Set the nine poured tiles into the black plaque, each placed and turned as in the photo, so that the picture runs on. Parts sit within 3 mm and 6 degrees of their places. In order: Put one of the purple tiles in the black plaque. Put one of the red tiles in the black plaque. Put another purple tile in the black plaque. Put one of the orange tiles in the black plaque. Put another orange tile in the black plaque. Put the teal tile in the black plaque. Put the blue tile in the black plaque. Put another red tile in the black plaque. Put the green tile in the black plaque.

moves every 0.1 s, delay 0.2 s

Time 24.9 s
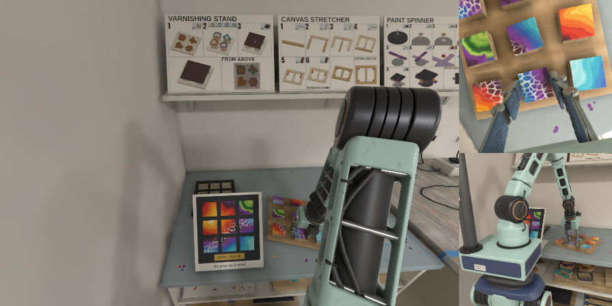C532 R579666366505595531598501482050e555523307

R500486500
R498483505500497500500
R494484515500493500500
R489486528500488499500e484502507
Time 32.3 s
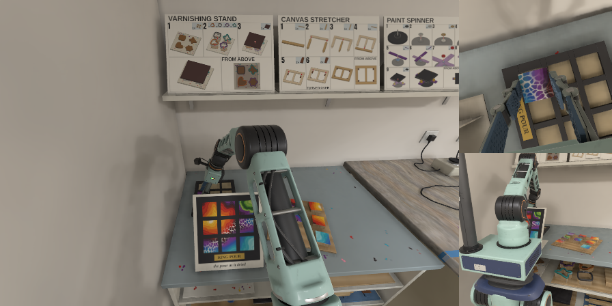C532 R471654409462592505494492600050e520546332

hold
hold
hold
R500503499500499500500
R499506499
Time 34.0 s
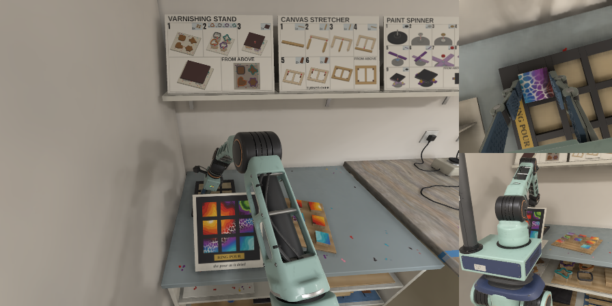C532 R470664408463593503493493600050e519551335

hold
hold
R500501500500500500500
hold
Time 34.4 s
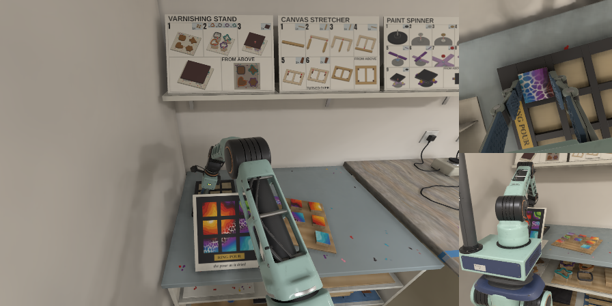C532 R469665408469595498492499600050e514556337

R500501500500500500510
R500501500500500500505
hold
hold
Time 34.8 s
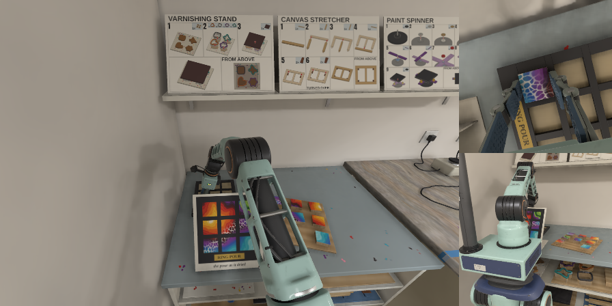C532 R469665408469595498492499600054e514556337

hold
R499499499
R499497500
R500492501
R501487501500500500512
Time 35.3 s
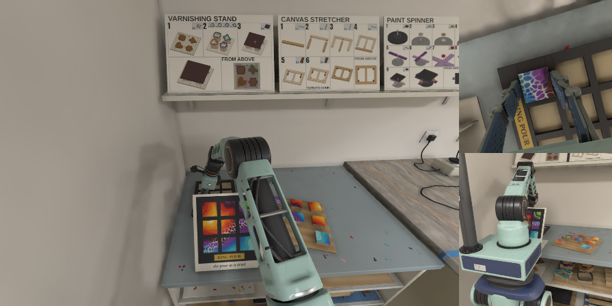C532 R469665408470595498492500600056e514556336

R507485501
R516485503500501500500
R531486505500503500500e510489496
R543487507500504499500e516489497
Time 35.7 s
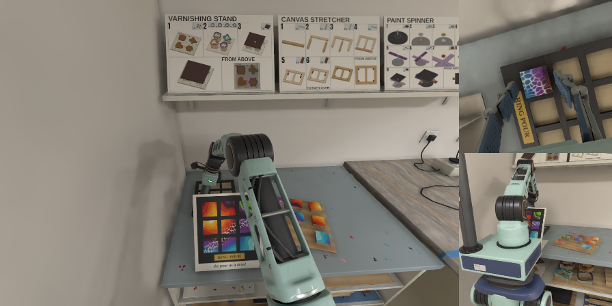C532 R472660408470595498492499600068e515553335

R552489508500505499500e523491499
R558491508500505499500
R560493505499506498500
R560494503499506498500
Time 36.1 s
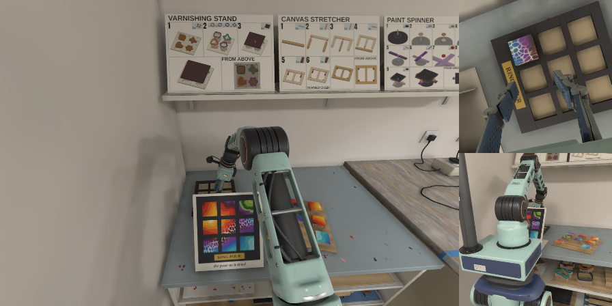C532 R491654412470596501499499600068e522548334

R561495499500506498500
R561497494500506498500
R558497487499506499500
R557498480499506498500
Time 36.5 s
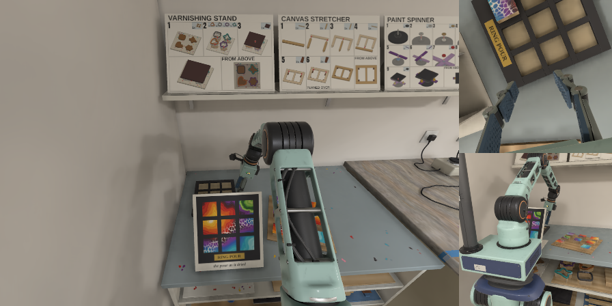C532 R515652412473596502507500600068e534545333

R553499470500506498500e517479483
R547500461499506498500
R540501455499506498500
R534502451499506498500
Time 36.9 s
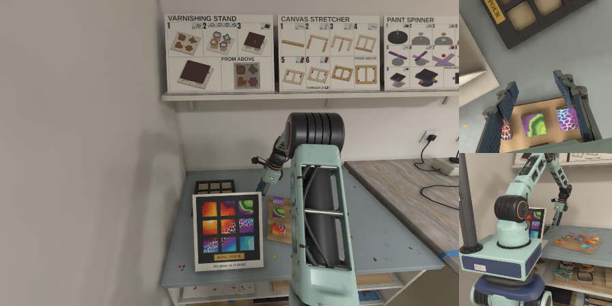C532 R539651404475597504516500599068e543538327

R525502451499504499500
R519504454499503499500
R513505464499502499500
R508505475499502499500
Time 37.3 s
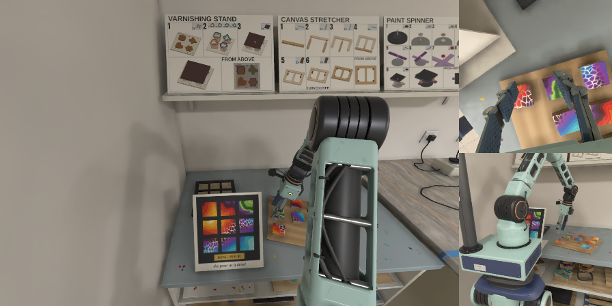C532 R555652381477597506525499597068e549527316

R503504486
R501503494
hold
R500501500499500500500
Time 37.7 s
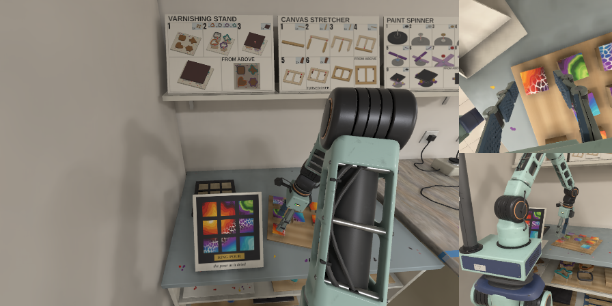C532 R558654371478597507527499596068e551523310

hold
hold
R500504500
R499508499
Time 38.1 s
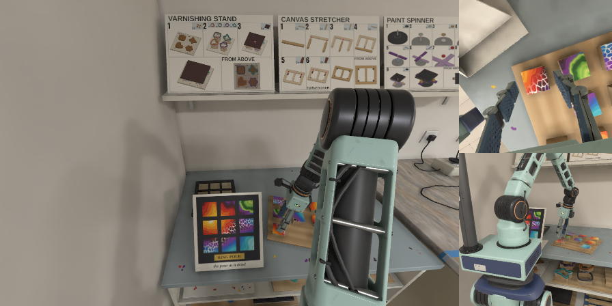C532 R558655371478597506527500596068e551524310

R499515499
R499519499500500499500
R499520499
R499516499e499508510
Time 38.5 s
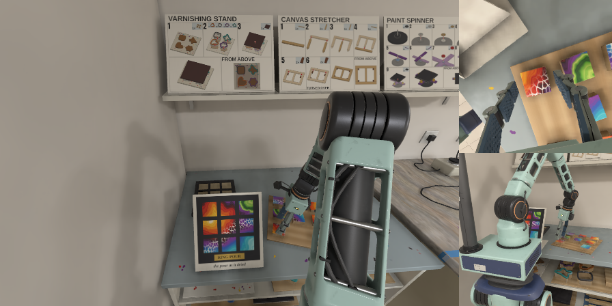C532 R558660371478597506527500596068e552525312

R500510499e498506507
R500505500e500503503
Re501501501
hold
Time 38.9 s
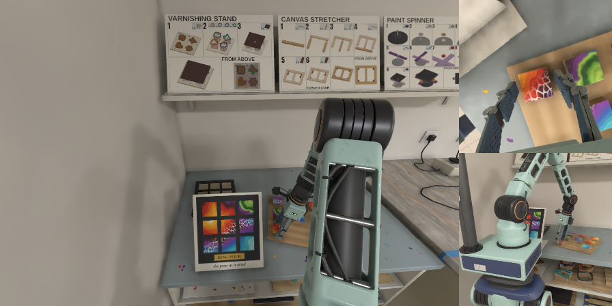C532 R558665371479598506527500596068e552528316

hold
R500500500500500500460
R500500500500500500460
R500500500500500500460
R500500500500500500460
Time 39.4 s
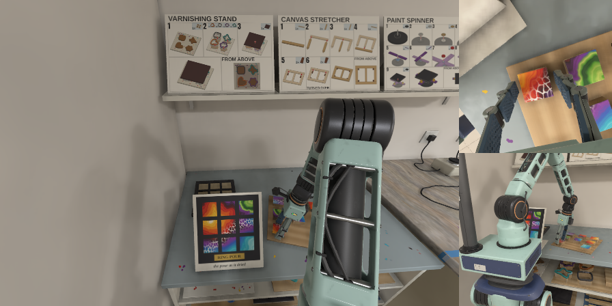C532 R558666371479598506527500596064e552529316

R500500500500500500490
R500500500500500500490
R500499500500500500490
R500497500
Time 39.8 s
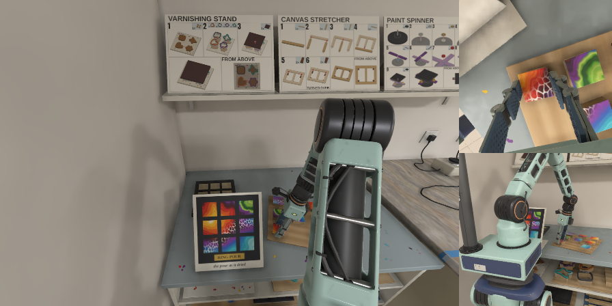C532 R558666371479598506527500596050e552529316

R500494500
R500488500
R500484502
R498482510499502500500
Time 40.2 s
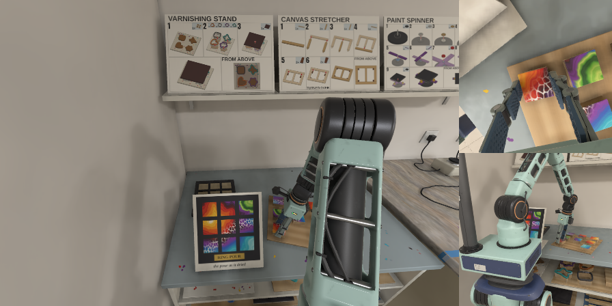C532 R558665371479598506527500596050e552528316

R496483521499504501500
R492485535499507501500
R487488546500510501500
R480491551500513501500
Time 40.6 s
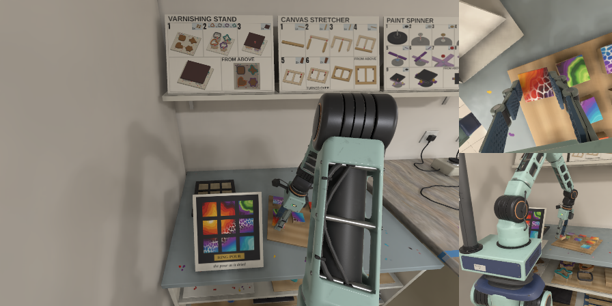C532 R557657375479598506530501595050e549526314

R475492552500516502500
R469493550501518502500
R463495546501519502500
R456496540501521501500
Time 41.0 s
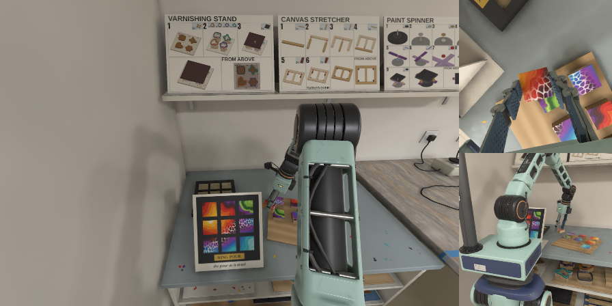C532 R550653393478597508544503590050e544533322

R453498534501522501500
R449498528502522502500
R448500524502523502500e462508502
R447501518501523502500
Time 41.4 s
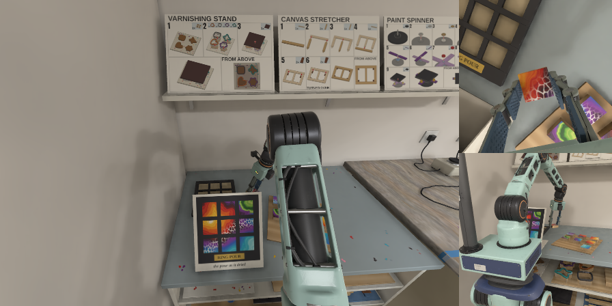C532 R530651414480597515572505569050e533539329

R444502515501523501500
R448504511502522501500
R451505508502521501500
R458507505501518501500
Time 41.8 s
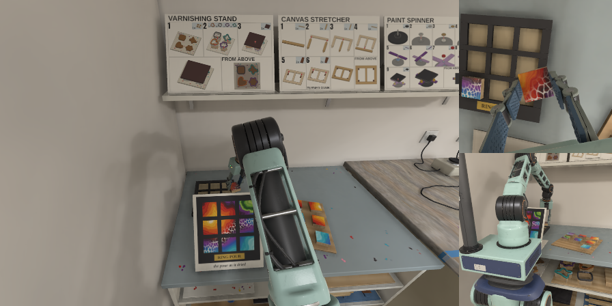C532 R507651422484596522591506541050e516543329

R465508503501515501500
R476509502501510501500
R486508501501506501500
R493505501
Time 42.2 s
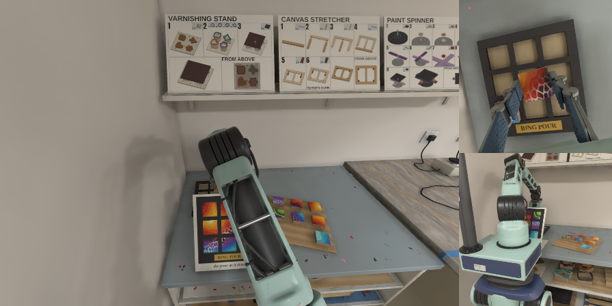C532 R488654425489596528599507514050e501548327

R498503500
R500501500500500500500
hold
hold
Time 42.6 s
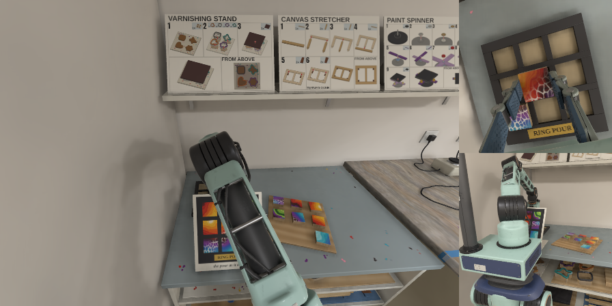C532 R484656425490595529599508509050e498550327

R501502500499500500500
R501505501
R501509501499499501500
R501511500499499501500
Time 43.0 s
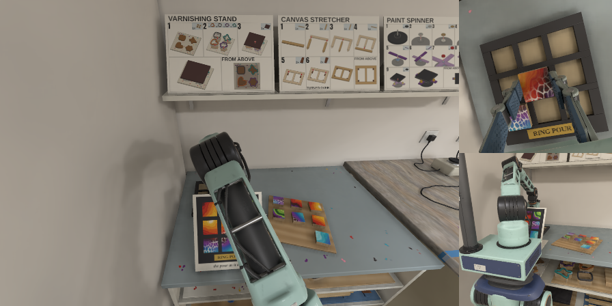C532 R484657425490595528599508509050e498551327

R500511500
R499511500
R500508500
R501503500
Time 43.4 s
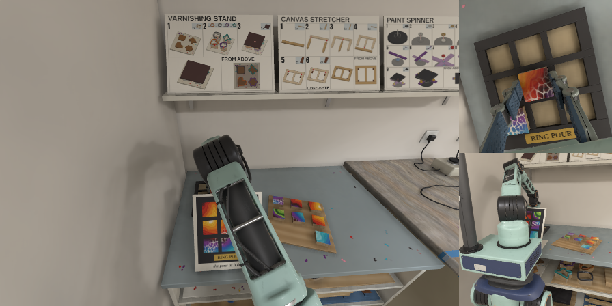C532 R484662425489596527599509510050e499553329

R502501499
R502500498499500500500
R500502499497500498500
R499504501495500495500
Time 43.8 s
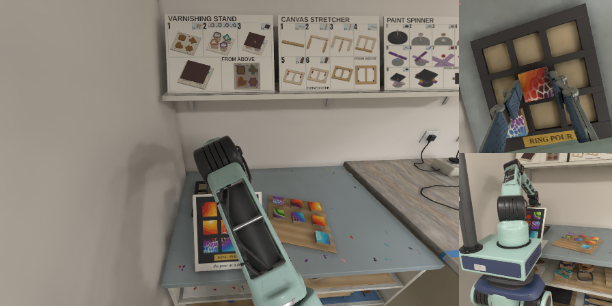C532 R485663425489596527599509510050e499554330

R498506501495500494500
R498505501497500495500
hold
hold
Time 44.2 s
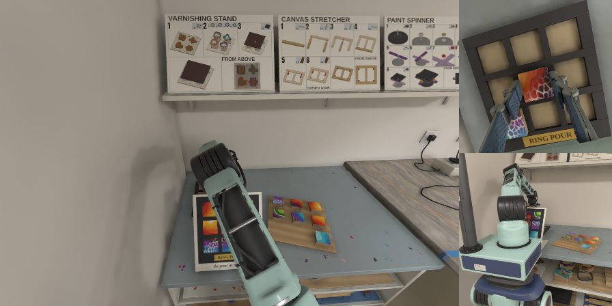C532 R484665425495598521600503509050e497560331

R500501500
hold
R500501500499500500510
R500501500499500500505
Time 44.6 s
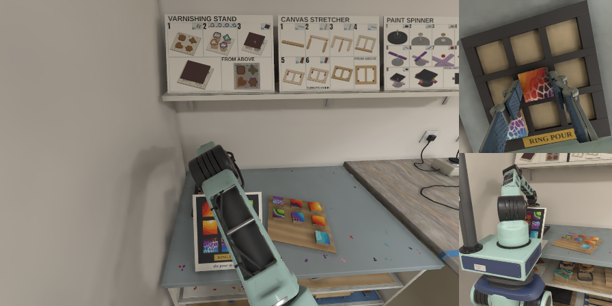C532 R484665426497598521600501509050e495561332

hold
hold
hold
R500498501
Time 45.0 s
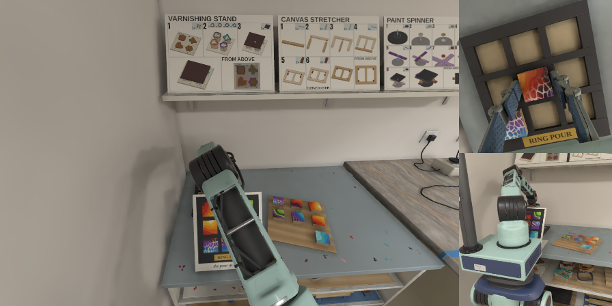C532 R484665425497598520600501509056e495562332

R500496501
R500491500
R501488500500500500512
R505486499500503500500
R512485498501508500500e497490493
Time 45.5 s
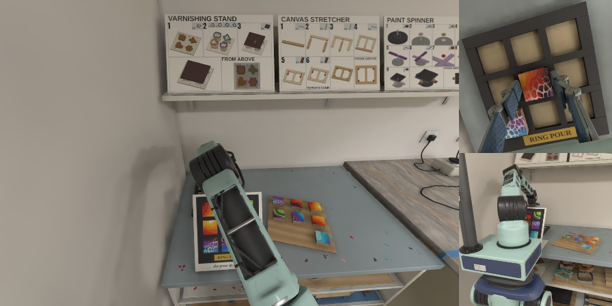C532 R484663425497598520600501509056e496561331

R522485496501515500500
R532486494501522499500
R539488493501526499500
R542491492501529499500
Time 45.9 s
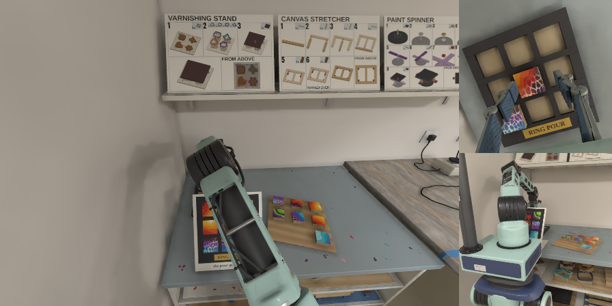C532 R488658425499598521600501500068e495556329

R544493493501530499500
R544495493500530499500
R544496493500529499500
R544497492501529499500
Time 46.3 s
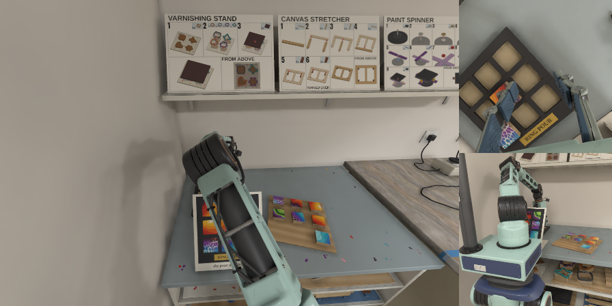C532 R508653422509597521589501455068e495551326

R544497493501530498500
R544498493500530498500e501512509
R544499493500529498500e504514511
R544500494500529499500e509514513
